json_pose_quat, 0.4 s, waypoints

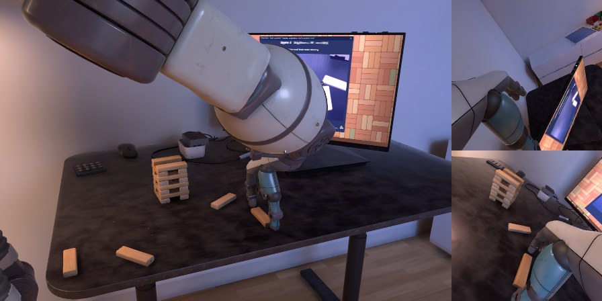R 587 -317 25, -1 0 -100, 16 99 0, 61, tips 21 2 153, 22 113 155, 9 54 93. L 814 33 599, 0 0 -100, -100 0 0, 119, tips 21 14 152, 30 -130 154, 6 -130 154. Camera 142 -918 424, 47 82 -32, 86 -50 -1
{"right": {"position": [0.587, -0.317, 0.025], "rotation": [0.004, -0.080, -0.997, 0.002], "gripper": 0.061, "thumb": [0.021, 0.002, 0.153], "index": [0.022, 0.113, 0.155], "middle": [0.009, 0.054, 0.093]}, "left": {"position": [0.814, 0.033, 0.599], "rotation": [0.002, 0.707, -0.708, -0.001], "gripper": 0.119, "thumb": [0.021, 0.014, 0.152], "index": [0.030, -0.130, 0.154], "middle": [0.006, -0.130, 0.154]}}

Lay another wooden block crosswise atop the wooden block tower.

{"right": {"position": [0.586, -0.317, 0.019], "rotation": [0.004, -0.087, -0.996, 0.003], "gripper": 0.051, "thumb": [0.021, 0.009, 0.153], "index": [0.022, 0.105, 0.155]}, "left": {"position": [0.814, 0.032, 0.599], "rotation": [0.000, 0.706, -0.708, 0.001], "thumb": [0.021, 0.013, 0.152]}}
